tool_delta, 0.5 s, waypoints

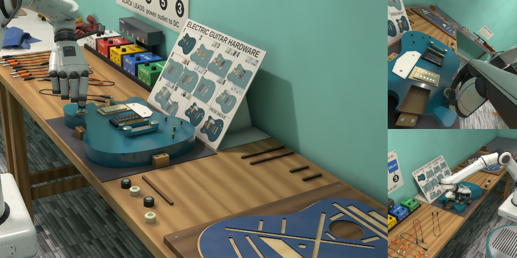R -316 656 1616, 3 100 -7, 28 -8 -96, 0, tips 25 53 154, 26 80 157, 9 63 94, -14 59 84, -31 58 76. Base. Camera 1520, 1 41 91, 100 -2 0

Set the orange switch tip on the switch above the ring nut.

R499500502500500500501t500497500i500502500m500500499r500500501l500500500 B500500500
